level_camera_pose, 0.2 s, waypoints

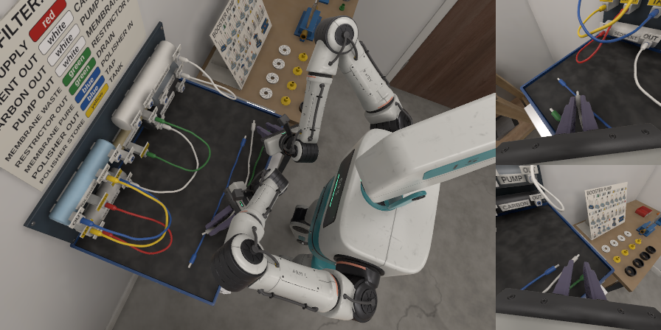R 151 970 528, -31 71 64, 90 0 44, 24. L -11 987 187, -62 71 -35, -49 0 87, 12. Base. Camera 1030, 9 92 37, 100 -10 0
R538742382469571564590500544024 L497747297438571465451500587012 B500500500

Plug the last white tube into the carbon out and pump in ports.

R536746375467571563589500546024 L496746298434571475465500594000
